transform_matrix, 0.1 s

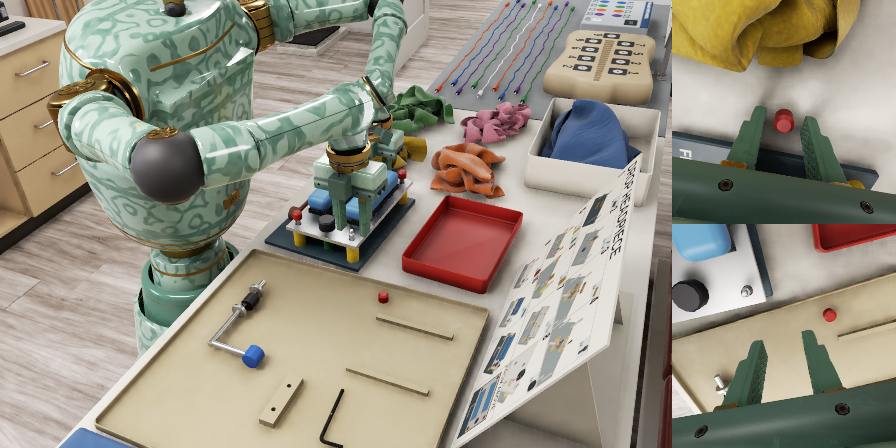R 496 -115 127, 1 0 -100, 100 -6 1, 34. L 400 210 15, -1 0 -100, 100 -6 -1, 34. Base. Camera 881 -894 737, -39 72 -57, 90 44 -6
right matrix: 0.062 0.998 0.010 0.496 0.998 -0.062 -0.001 -0.115 0.000 0.011 -1.000 0.127; gripper: 0.034
left matrix: 0.062 0.998 -0.011 0.400 0.998 -0.062 0.005 0.210 0.004 -0.011 -1.000 0.015; gripper: 0.034
base: 0.000 0.000 0.000

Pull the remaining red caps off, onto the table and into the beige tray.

right matrix: 0.063 0.998 0.002 0.436 0.998 -0.063 -0.002 -0.091 -0.002 0.002 -1.000 0.133
left matrix: 0.062 0.998 -0.011 0.399 0.998 -0.062 0.005 0.210 0.004 -0.011 -1.000 0.018
